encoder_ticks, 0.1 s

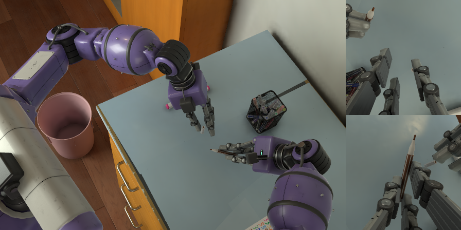R joints 122 61 -91 73 -37 76 -121, 645 -42 857, -33 58 -75, 58 75 32, 8. L joints 82 61 -28 112 79 -85 -61, 621 73 864, 22 -42 -88, -82 41 -40, 28. Torso joints 280. Camera 238 -331 1949, 26 38 -89, 87 -49 5
3435,2738,1013,2877,1624,2910,668,8,2978,2741,1730,3318,2950,1077,1356,28,280

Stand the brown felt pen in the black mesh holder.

3397,2762,1039,2883,1686,2893,688,0,2978,2741,1730,3318,2950,1076,1356,28,280
